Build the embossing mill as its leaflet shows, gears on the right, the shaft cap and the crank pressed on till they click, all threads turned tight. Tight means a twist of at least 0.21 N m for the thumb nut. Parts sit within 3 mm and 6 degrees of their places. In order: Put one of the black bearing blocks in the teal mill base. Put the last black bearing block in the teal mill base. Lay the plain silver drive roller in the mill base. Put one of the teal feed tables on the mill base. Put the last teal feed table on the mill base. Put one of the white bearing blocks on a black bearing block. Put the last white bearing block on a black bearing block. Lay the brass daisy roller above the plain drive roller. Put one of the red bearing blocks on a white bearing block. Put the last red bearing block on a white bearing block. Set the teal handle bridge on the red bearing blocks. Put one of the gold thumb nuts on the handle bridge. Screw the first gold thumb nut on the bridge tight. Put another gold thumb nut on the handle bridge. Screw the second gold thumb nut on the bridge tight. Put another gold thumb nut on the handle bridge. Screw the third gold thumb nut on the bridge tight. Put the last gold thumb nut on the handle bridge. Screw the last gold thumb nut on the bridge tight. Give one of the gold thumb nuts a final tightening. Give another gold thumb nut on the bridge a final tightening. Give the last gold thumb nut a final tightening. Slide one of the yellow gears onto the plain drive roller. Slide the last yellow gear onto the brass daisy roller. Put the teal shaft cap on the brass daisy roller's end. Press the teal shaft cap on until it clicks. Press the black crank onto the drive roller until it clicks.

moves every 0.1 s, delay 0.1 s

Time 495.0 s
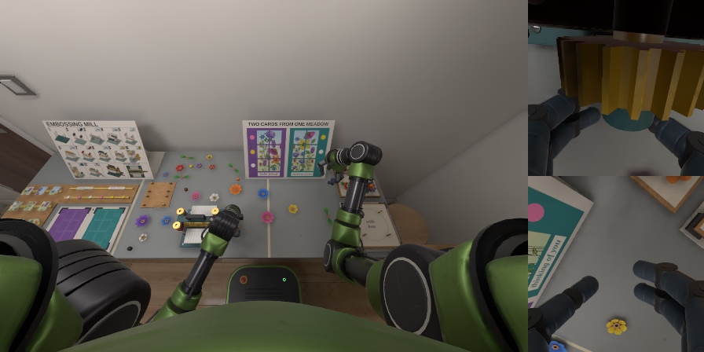C558 R569667353500600500565500424031t500475645i512524647m488523646e560653267 L468693305501600497502503600027t500523645i512479647m488479647e428651213 E500557

hold
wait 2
L499499497503498500500
L500499498502498500500
L500498500501499500500
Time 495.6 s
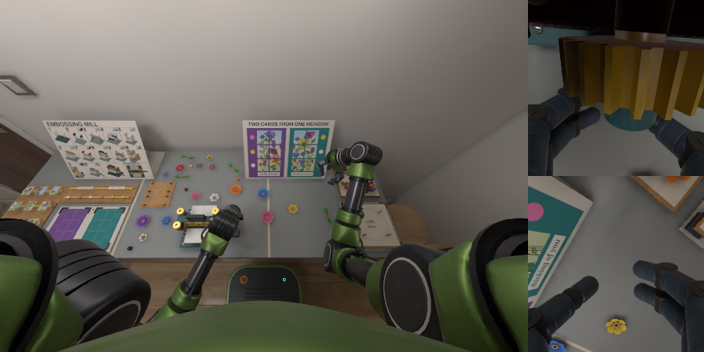C558 R569667354500600500565500424031t500475645i512524647m488523646e560653267 L468693305501600497503503600027t500523645i512479647m488479647e428651214 E500557

L500497501500499500500
L500492502
L500485502
L500477501
